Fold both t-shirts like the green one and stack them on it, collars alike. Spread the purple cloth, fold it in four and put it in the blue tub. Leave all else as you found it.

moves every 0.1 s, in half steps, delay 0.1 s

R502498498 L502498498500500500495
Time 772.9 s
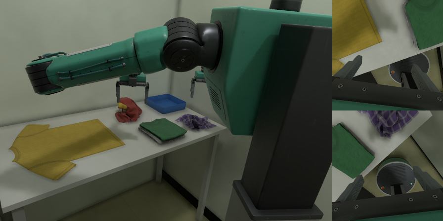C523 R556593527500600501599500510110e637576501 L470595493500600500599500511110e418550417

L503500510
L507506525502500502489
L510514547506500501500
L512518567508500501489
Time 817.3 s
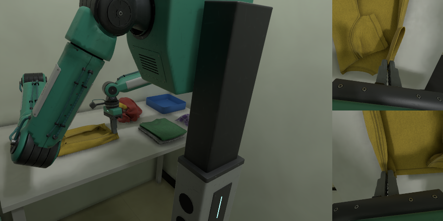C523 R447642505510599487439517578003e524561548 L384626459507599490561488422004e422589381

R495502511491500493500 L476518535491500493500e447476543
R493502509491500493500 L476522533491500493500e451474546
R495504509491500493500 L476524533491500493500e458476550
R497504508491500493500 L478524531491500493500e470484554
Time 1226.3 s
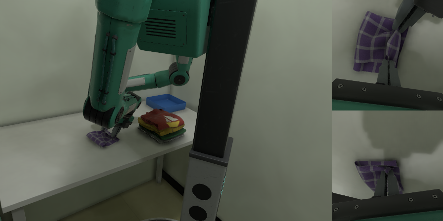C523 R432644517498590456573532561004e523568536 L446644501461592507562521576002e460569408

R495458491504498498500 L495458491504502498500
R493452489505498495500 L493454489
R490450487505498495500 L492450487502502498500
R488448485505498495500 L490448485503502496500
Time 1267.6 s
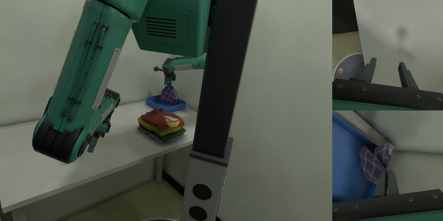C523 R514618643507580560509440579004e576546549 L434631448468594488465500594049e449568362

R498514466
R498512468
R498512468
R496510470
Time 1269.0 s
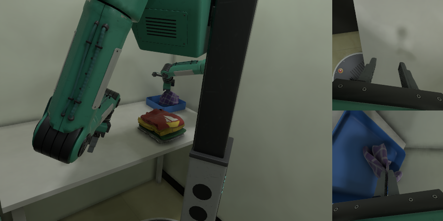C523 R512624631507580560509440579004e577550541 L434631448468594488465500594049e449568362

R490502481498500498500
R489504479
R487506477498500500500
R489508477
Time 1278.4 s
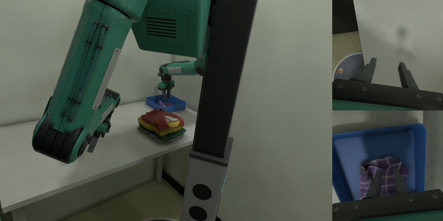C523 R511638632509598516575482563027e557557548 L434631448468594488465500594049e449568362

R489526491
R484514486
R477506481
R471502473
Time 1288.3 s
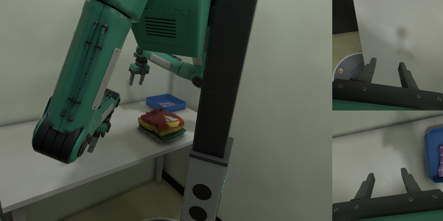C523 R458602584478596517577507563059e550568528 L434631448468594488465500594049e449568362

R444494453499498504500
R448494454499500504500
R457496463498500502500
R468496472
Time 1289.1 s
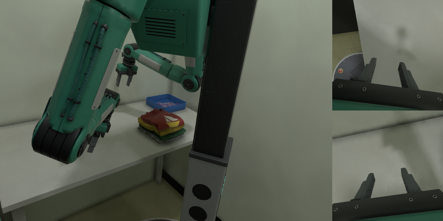C523 R445601573475596515576510564059e540571524 L434631448468594488465500594049e449568362

hold
hold
hold
hold
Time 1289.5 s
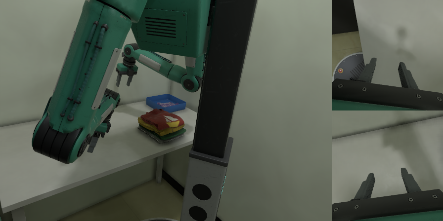C523 R445601573475596515576510564059e540571524 L434631448468594488465500594049e449568362

hold
hold
hold
hold
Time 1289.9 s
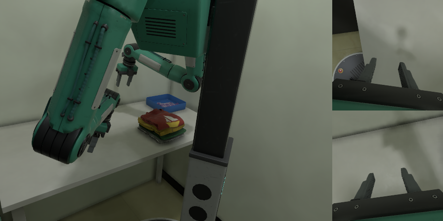C523 R445601573475596515576510564059e540571524 L434631448468594488465500594049e449568362

done
